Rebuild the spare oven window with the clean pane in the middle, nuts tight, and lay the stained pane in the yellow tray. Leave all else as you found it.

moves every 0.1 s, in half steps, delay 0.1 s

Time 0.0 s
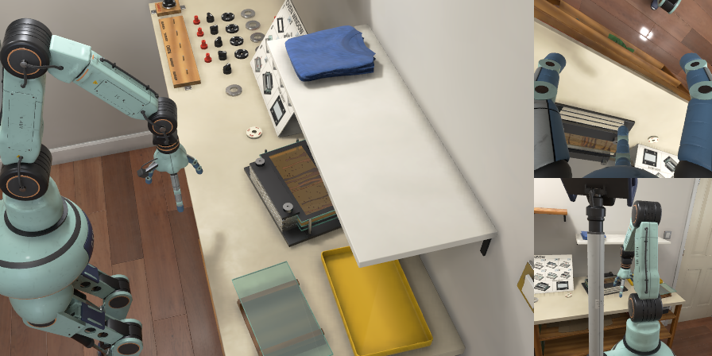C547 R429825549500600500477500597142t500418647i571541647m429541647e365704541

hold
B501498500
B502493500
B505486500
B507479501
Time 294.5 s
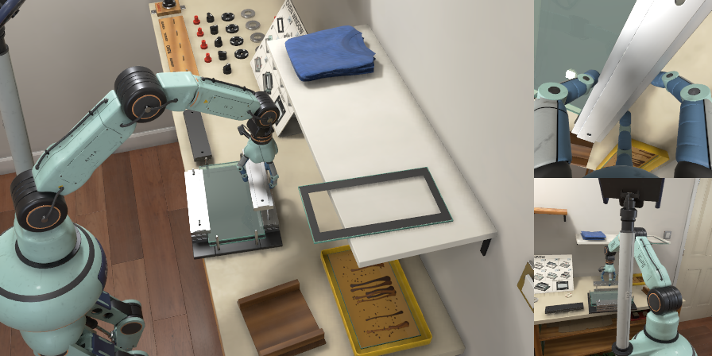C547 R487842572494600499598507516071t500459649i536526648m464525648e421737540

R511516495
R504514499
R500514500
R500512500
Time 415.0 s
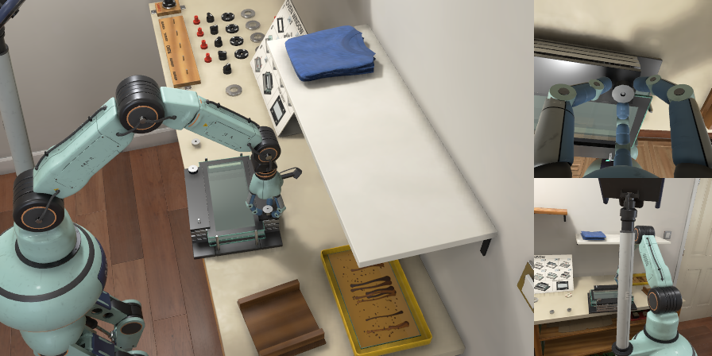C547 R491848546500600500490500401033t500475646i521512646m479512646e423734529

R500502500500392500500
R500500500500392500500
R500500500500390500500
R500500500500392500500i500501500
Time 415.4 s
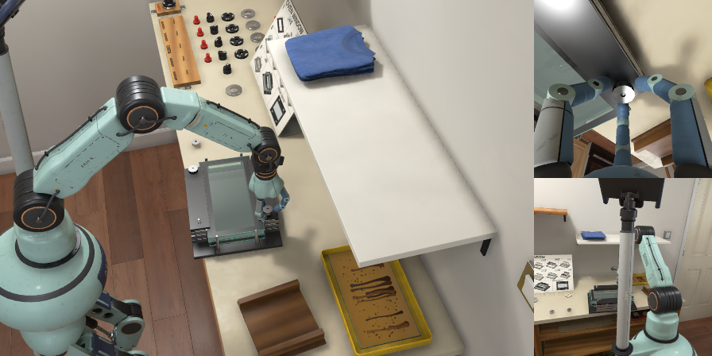C547 R491848546500600500566500425036t500474646i523513646m478513646e423734528

R500500500500392500500
R500500500500390500500
R500500500500390500500
R500500500500392498500
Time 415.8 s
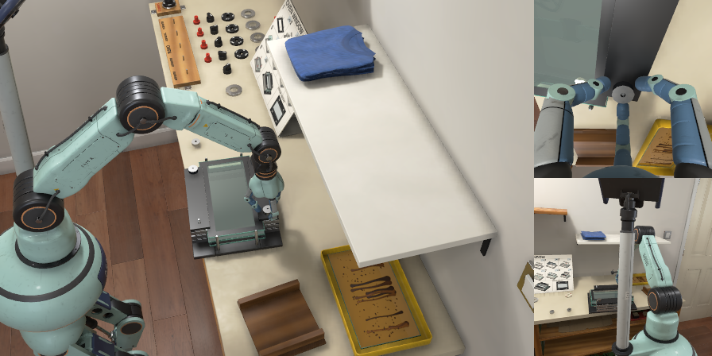C547 R491848546500600501600500498036t500474646i523513646m478513646e424734528

R500500500500390498500
R500500500498392500500
R502500500498392500500
R500500500500392500500
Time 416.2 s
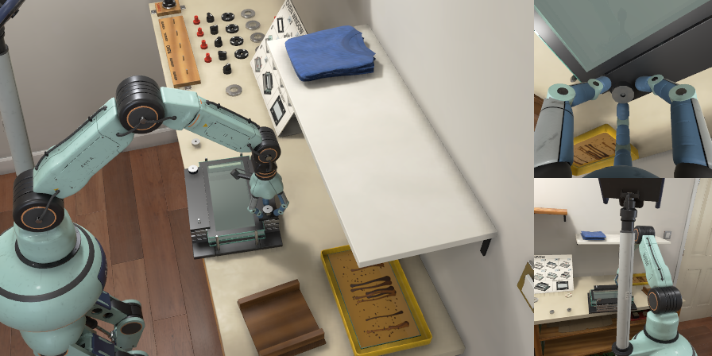C547 R491848546500600500569500572036t500474646i523513646m478513646e424734528

R500500500500392500500
R500500500500390500500
R500500500500390500500
R500500500500388498500
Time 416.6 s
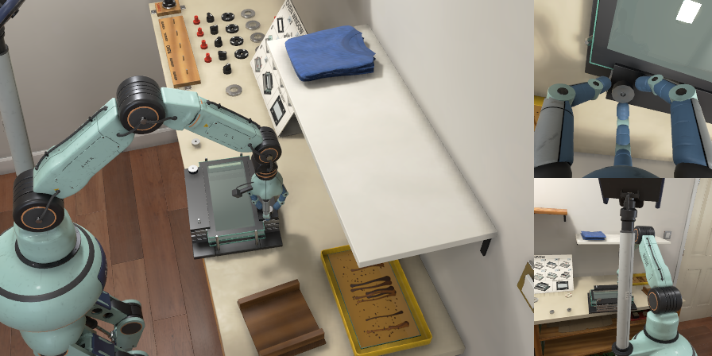C547 R492848546500600500495500600036t500474646i523513646m478513646e424734528

R500500500500392498500
R500498500498390500500
R500500500498390500500
R500500500500392500500
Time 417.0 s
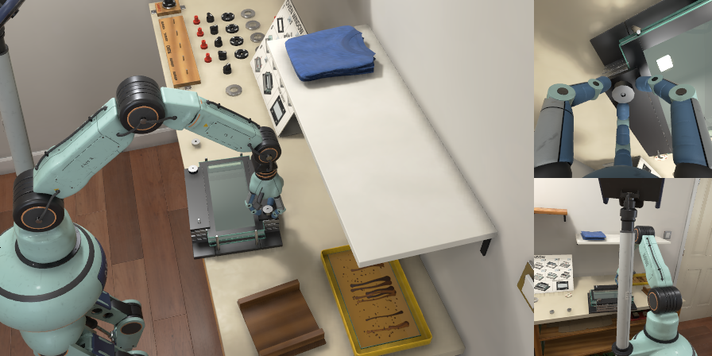C547 R492848546500600500423500563036t500474646i523513646m478513646e424734529

R498500500500398500500
R500500500500436500500
R500500500
hold
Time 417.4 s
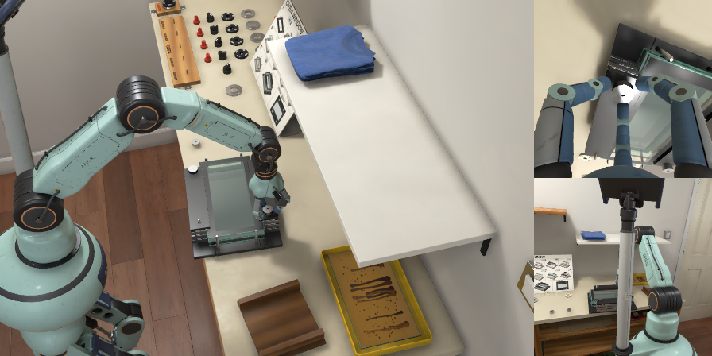C547 R492848546500600500400500500036t500474646i523513646m478513646e424734529

hold
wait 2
R500502500
hold
hold
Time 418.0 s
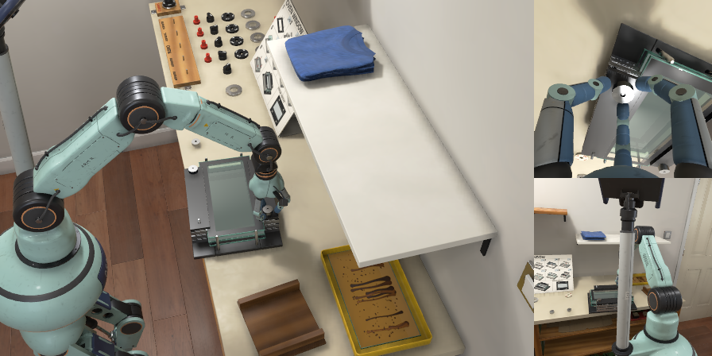C547 R491849546500600500400500499036t500474646i523513646m478513646e424734529

hold
Rt500504500i497498500m504498500
hold
R500500500500502500500t500504500m504498500
R500500500500510500500t500504500i497498500m504498500
R500500500500546500500t500504500m504498500
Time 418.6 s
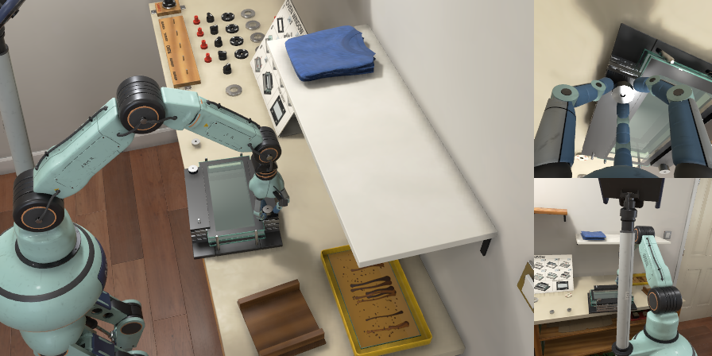C547 R491849546500600500400500500029t500478646i520512646m481511646e424734529

R500500500500582500500t500499500i497498501m500499500
R500500500500600500500t500503499i497498499m504496498
R500502500500604500500t500512495i486493493m514490492
R500502500500602500500t500520490i478488486m524486485
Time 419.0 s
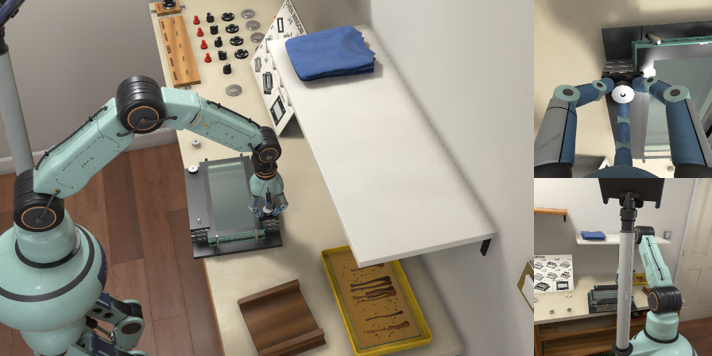C547 R491849546500600500413500550026t500478647i519510647m482511647e424734529

R500500500500604500500t500521489i476487484m526484483
R500500500500602500500m525484483
R500498500500602500500i476488485m524484484
R500498500500602500500
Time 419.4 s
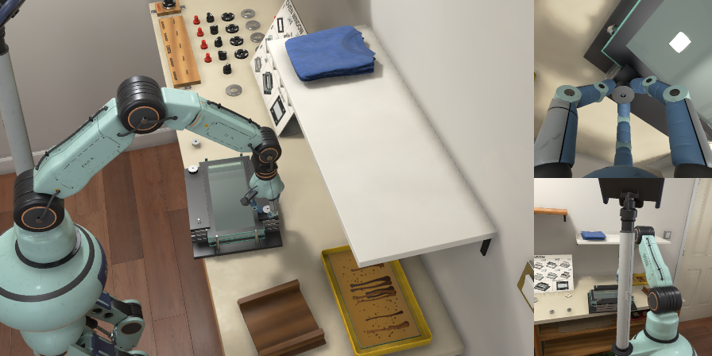C547 R492849546500600500473500596022t500481646i517509645m485510646e424735529

R500498500502604500500
R498498500502604500500
R498498500500604500500
R500498500500604502500
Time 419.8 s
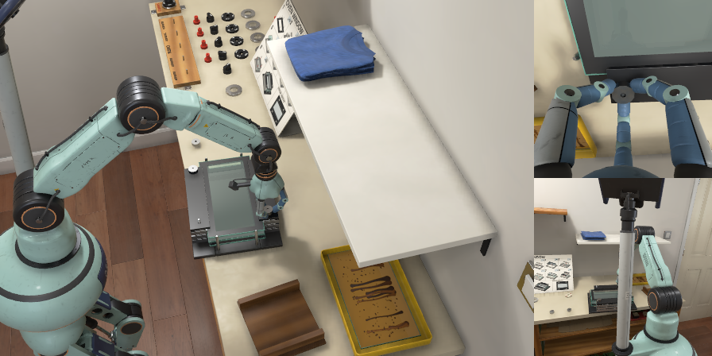C547 R492849546500600500540500592022t500481646i517509645m485510646e424734529

R500498500502602500500
R500498500502604500500
R500498500500602500500
R500498502500604500500t500514494i482493491m516487490
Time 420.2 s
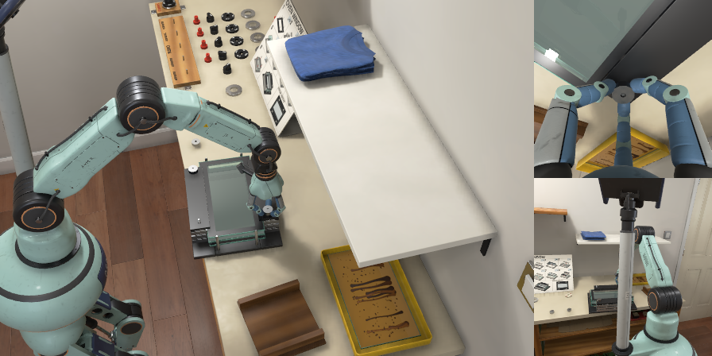C547 R492849546500600500596500528022t500481646i517509645m485510646e424734528

R500498502502604500500i482494491m515487490
R500498502502602500500t500515493i481494490m516486489
R500498502500604500500t500517491i478492488m519484487
R500498502500604500500t500519490i476491486m521482485
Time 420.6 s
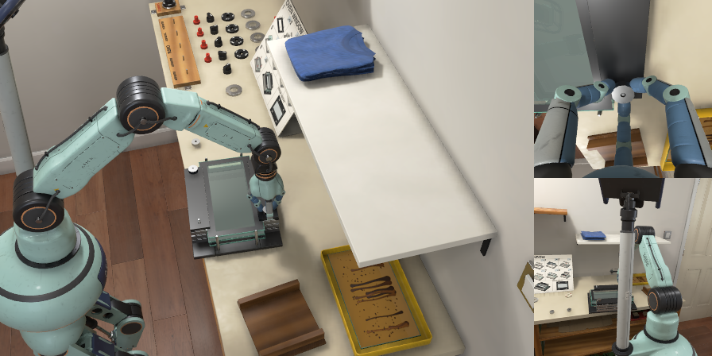C547 R491849546500600500588500453022t500481646i518508645m485511646e424734528

R500498502502602500500t500520490i474491485m522481484
R500498500502602500500m521480484
R502498500500598500500i473493485m520478484
R502498500500562500500i472496485m518476484
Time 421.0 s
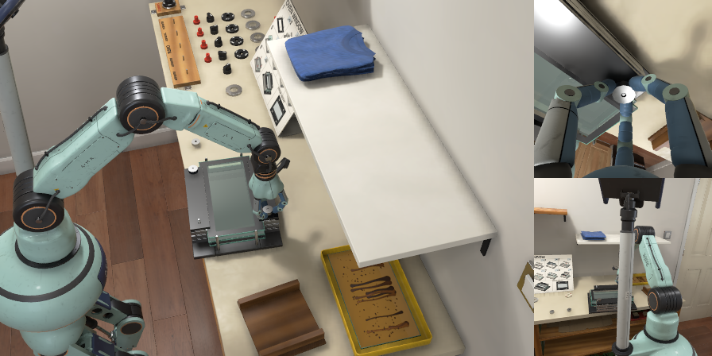C547 R491849546500600500539500408022t500481646i519506645m487513646e424734528

R498498500500524500500i472500486m516472484
Ri472502486m515470483
Ri471503486m514468483
R498498499t500515493i478500490m513476488
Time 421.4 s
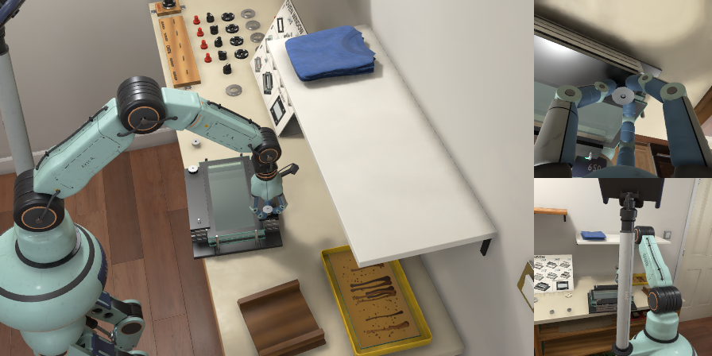C547 R492849546500600500503500400022t500482646i518502644m489517645e424735529

Rt500505498i493500498m505493497
Rt500499500i501500500m499501500
Rt500497500i502502500m497502500
Rt500495500i503503500m495502500
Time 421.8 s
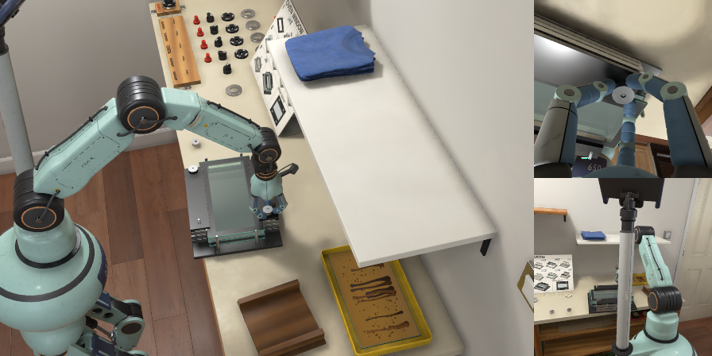C547 R491849546500600500503500400026t500480646i521501645m489518646e424734529

Rt500493500i505507501m491501501
Ri504511501m491497501
Ri501509501m493496501
Rm496496500
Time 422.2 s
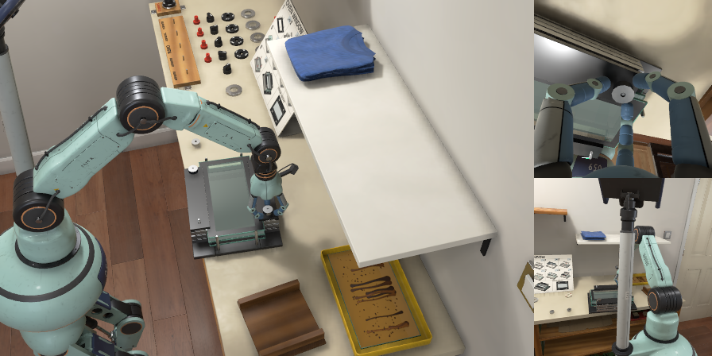C547 R491849546500600500503500400038t500473646i525510646m480517646e424734528

hold
hold
R496478507500498500500t500497500i503502500m496501500
R490456519500492500500
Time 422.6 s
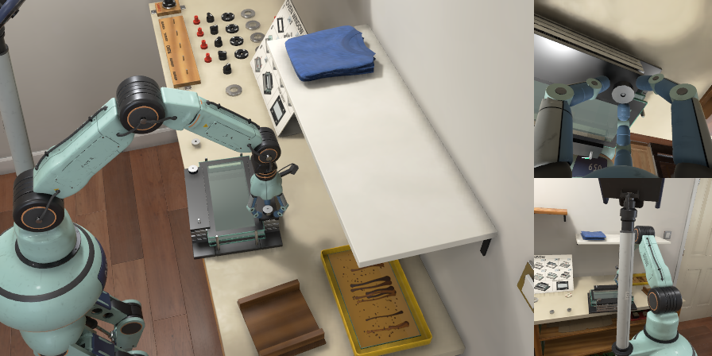C547 R491849546500600500503500400039t500472646i524514646m477514646e424734528

R478456543500482500500
R464468567500472500500
R452484587500462500500
R443494601500456500500
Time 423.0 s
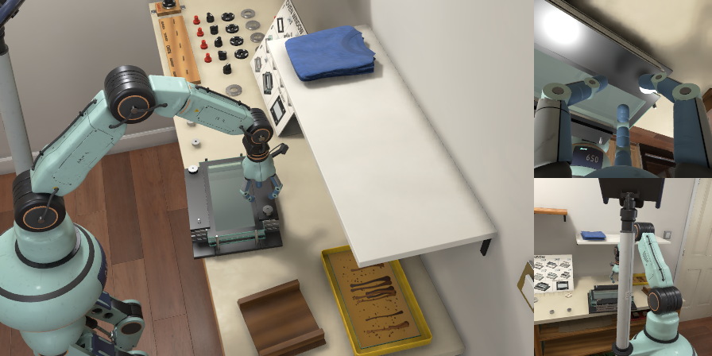C547 R485840557501600500520500402046t500470646i527515646m474516646e418729532

R441500608500454500500
R439500610500452500500
R439500610500452502500
R439500610500452502500
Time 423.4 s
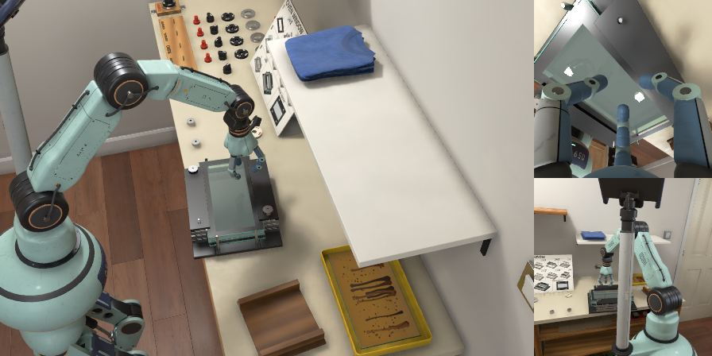C547 R472840581501600500553499415046t500469646i527515646m473516646e412727541

R439500610500452500500
R438500611500452500500
R439500609502454501500
R439500610502452501500
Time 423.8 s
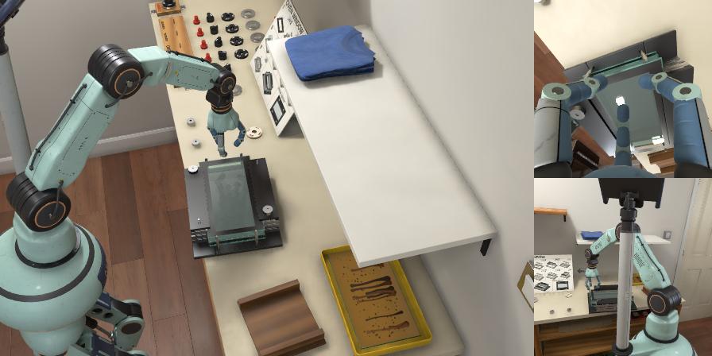C547 R459840605501600499580499440046t500469646i527515646m473516646e407729553

R439500610500452502500
R439500609500454502500
R438500611502452500500
R439500610502452500500
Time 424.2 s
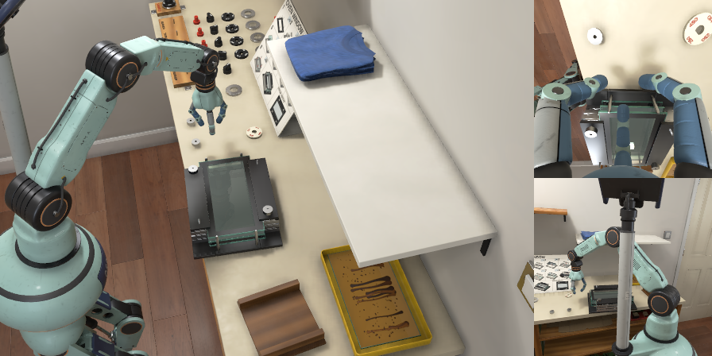C547 R445840629500600499596500472046t500469646i527515646m473516646e402735565

R439502610502452500500
R441504608502454501500
R448512594500460502500
R456524577500466500500
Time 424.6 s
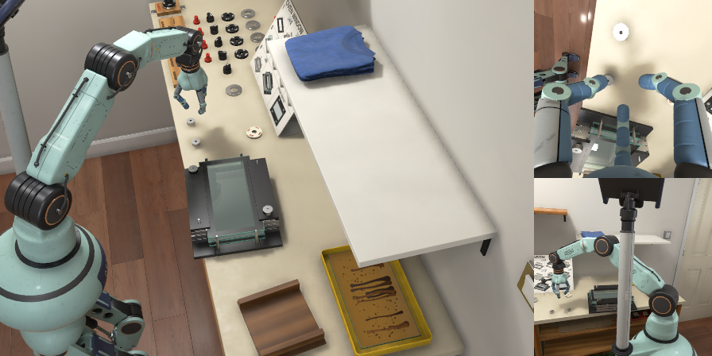C547 R434840650500600500600500503046t500469646i527515646m473516646e397745578

R472542551502478500500
R485558529502486500500
R495564512
R499558504
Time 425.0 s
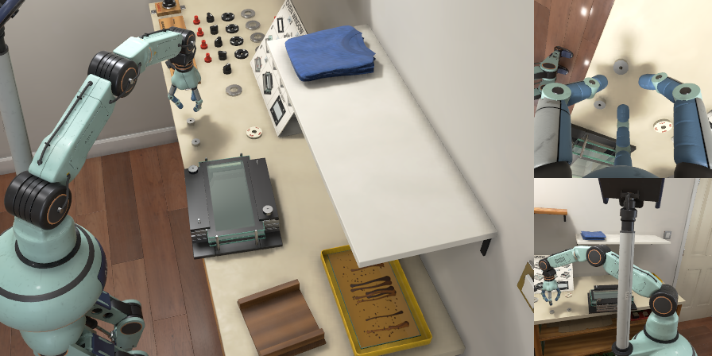C547 R427850663500600499597500523046t500469646i527515646m473516646e394758587

R502542500
R502526500
R500512500
R500504500
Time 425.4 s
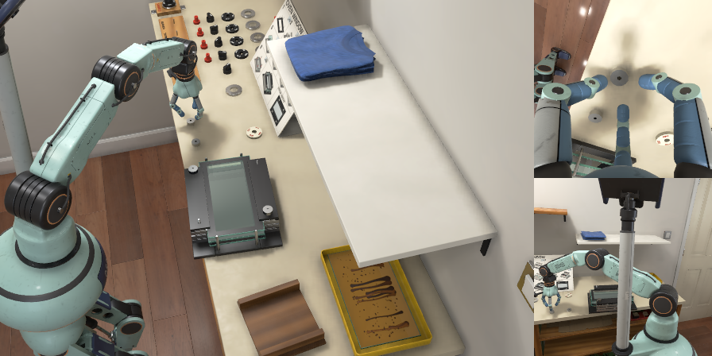C547 R427858663500600500597500522046t500469646i527515646m473516646e395763589

hold
hold
R496514499
R491530498
R491536498
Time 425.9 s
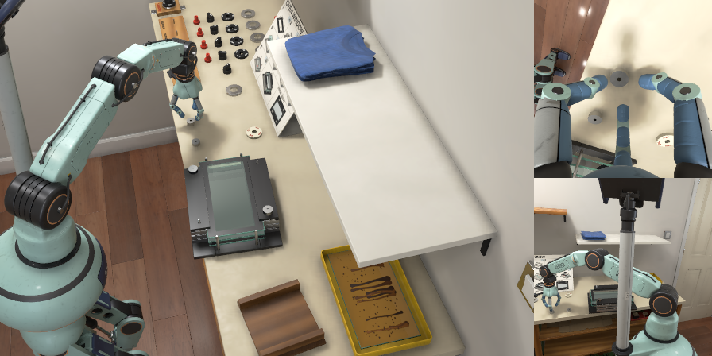C547 R427860663500600500597500522046t500469646i527515646m473516646e395763589

R496532499
R498524500
R498518500
hold
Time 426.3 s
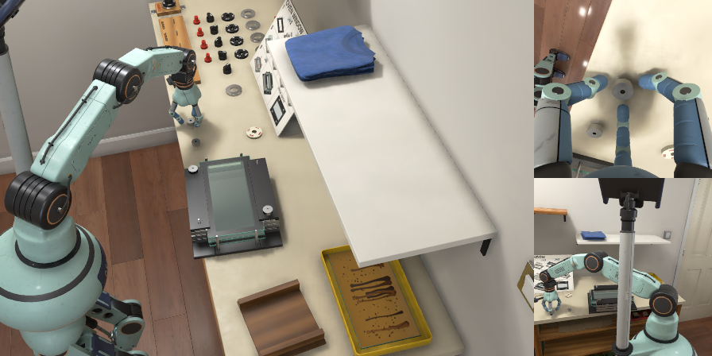C547 R425866663500600500597500522046t500469646i527515646m473516646e395766590

R500502500
hold
hold
Rt500504500i496498500m504497500
hold
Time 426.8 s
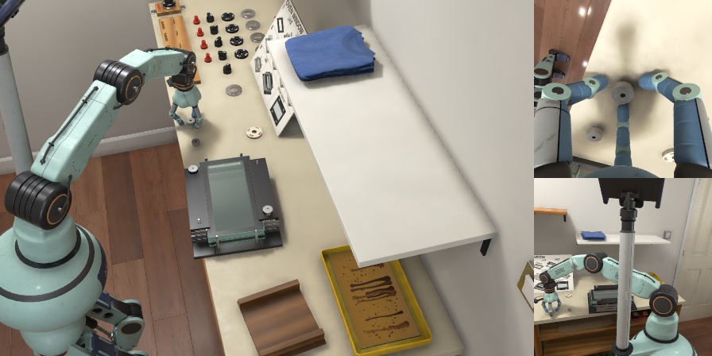C547 R425868663500600500597500522046t500470646i527515646m473516646e395767591

Rt500504500
Rt500504500i496498500m504498500
Rt500504500i496498500m504498500
Rt500504500m504498500
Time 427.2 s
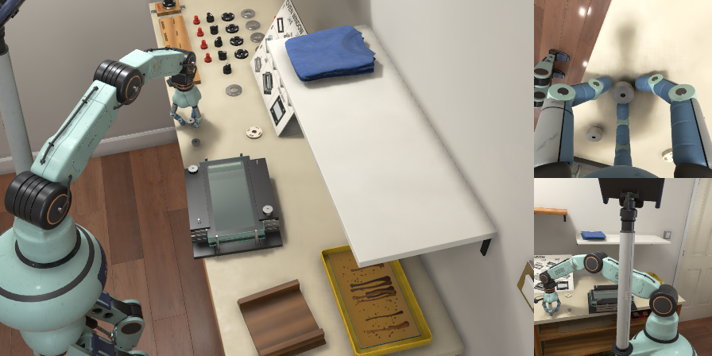C547 R425868663500600500597500522034t500475646i522513646m478512646e395767591

Rt500504500i496498500m504498500
Rt500504500i496498500m504498500
Rt500504500i496498500m504498500
Rt500499500i496498500m500500499
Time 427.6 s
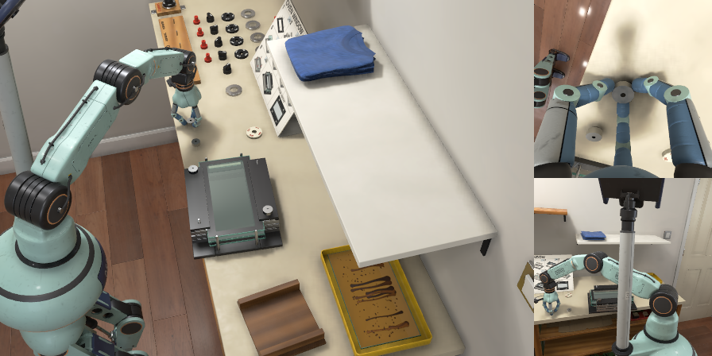C547 R425868663500600500597500522026t500479646i518511646m482511647e395767591

Rt500504498i495497497m506496497
Rt500512494i485491491m517490491
Rt500516493i482490489m520489489
Ri483490491
